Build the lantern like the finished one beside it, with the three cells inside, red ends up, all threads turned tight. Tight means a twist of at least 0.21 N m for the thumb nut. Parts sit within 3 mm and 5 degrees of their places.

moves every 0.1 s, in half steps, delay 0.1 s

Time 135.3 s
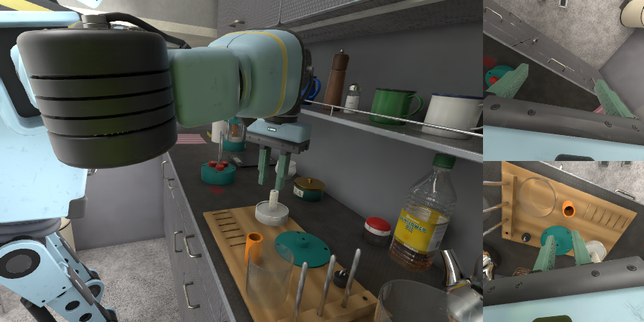C518 R520546359499600501419499559027e474502298 L402526491501600500433501574110e342484538

R533508383
R530510387
R530510395
R523514418
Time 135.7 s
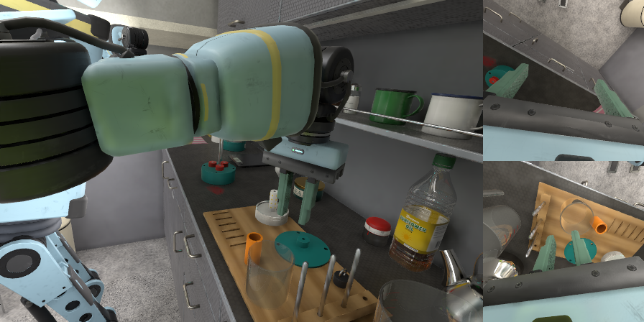C518 R526548334499600502419498559027e464505291 L402526491501600500433501574110e342484538

R513522455
R506524485e494508497
R502514496
R500504498
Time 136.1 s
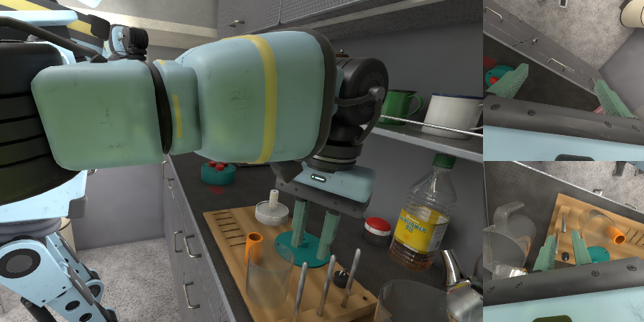C518 R529552322499600501419499559027e461506289 L402526491501600500433501574110e342484537

hold
hold
hold
R500520502
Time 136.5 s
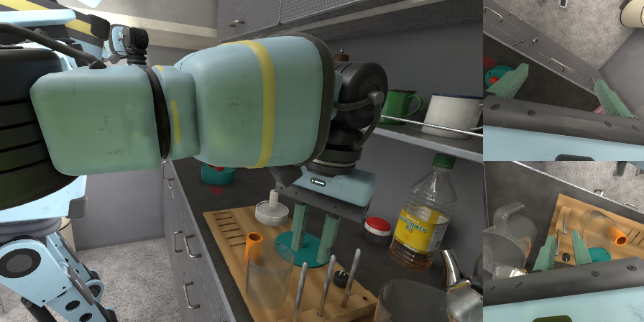C518 R529553322500600501419499559027e461506289 L402526491501600500433500574110e342484537

R500540502
R500558502
R500562502
R498554500
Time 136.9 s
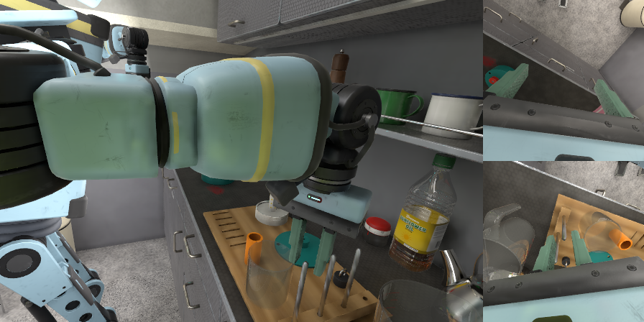C518 R529560322499600501419499559027e461506289 L402526491501600500433501574110e342484537

R498536500
R500518500e498508500
R500508502
hold
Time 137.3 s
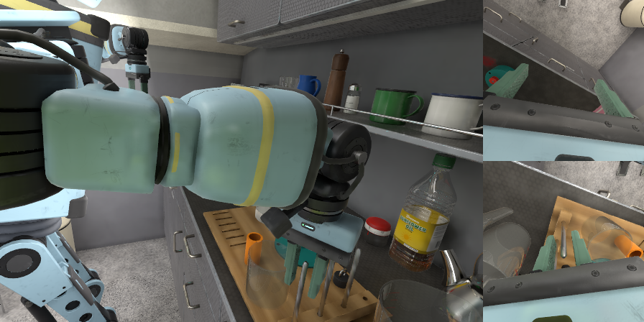C518 R529569322499600501419499559027e461506289 L402526491501600500433501574110e342484537

R500502500
R500502500500500500473
R500500500
hold
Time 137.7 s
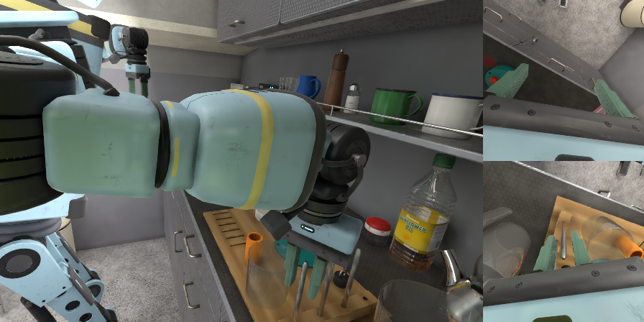C518 R529569323500600501419499559019e461507289 L402526491501600500433501574110e342484538

hold
hold
hold
R500476500
R500448500
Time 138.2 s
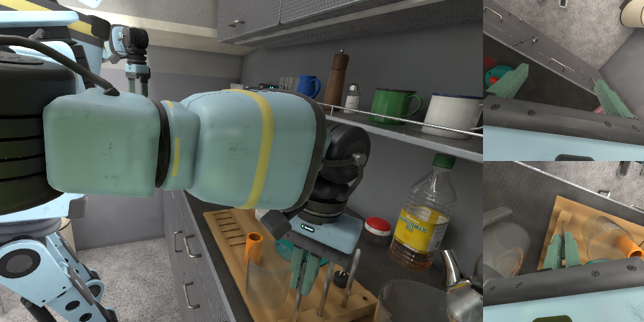C518 R529569323499600501419499559007e461507289 L402526491501600500433500574110e342484538

R500420500500494500500
R500404504500488500500
R493400525500480502500e513500507
R482408550500474502500
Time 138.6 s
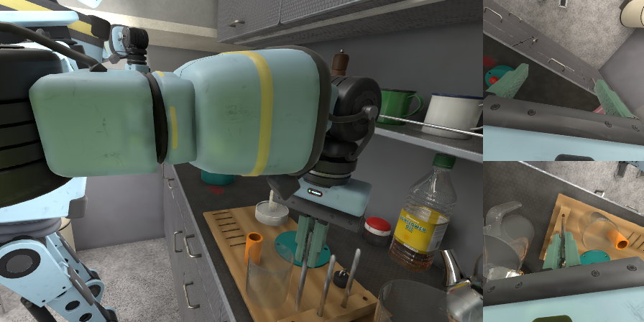C518 R529554323500600501417499555007e460505289 L402526491501600500433500574110e342484538

R469436583498468500500
R458470608500464500500
R455498618500466502500
R455508622502470502500
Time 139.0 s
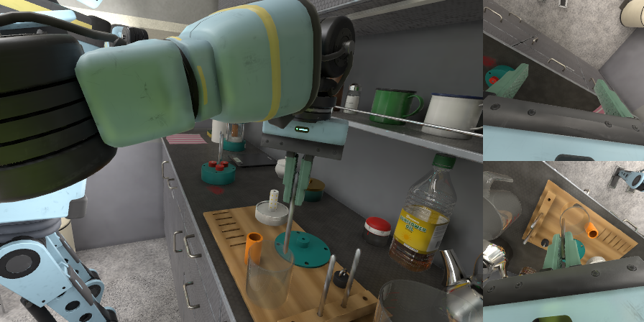C518 R523540339500600500406500535007e466504292 L402526491501600500433500574110e342484538

R453512622502472502500
R453512622502472500500
R453510622502472500500
R455510622502474500500
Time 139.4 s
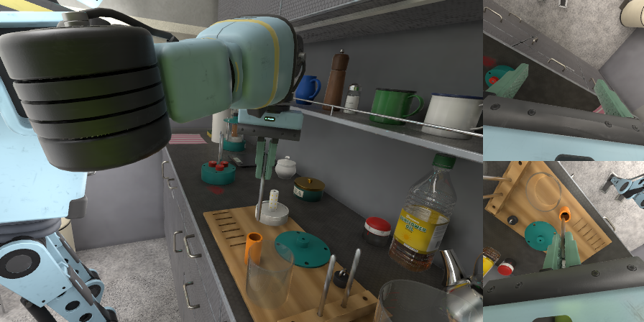C518 R513542364499600500401499514007e476501300 L402526491501600500433500574110e342484538

R455510622502474502500
R453510620500472502500e567476590
R453510620500472500500e562476597
R455508620502472498500e555476605
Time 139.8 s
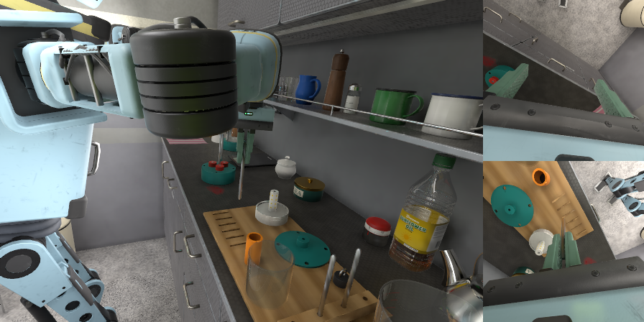C518 R504544390498600500400498493007e490497316 L402526491501600500433500574110e342484538

R455512618502472500500e548482612
R455510620502474500500
R453512620500474500500
R455508620502472500500
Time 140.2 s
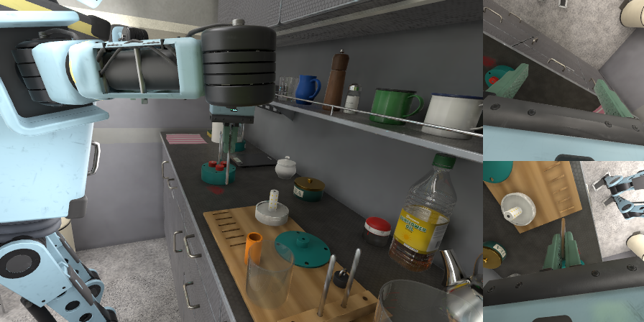C518 R494546416499600500404499473007e501493340 L402526491501600500433500574110e342484538

R455508620502472500500e510492628
R453510622502472500500e500492631
R453510620500472500500e488498629
R455510618500472500500e478502624
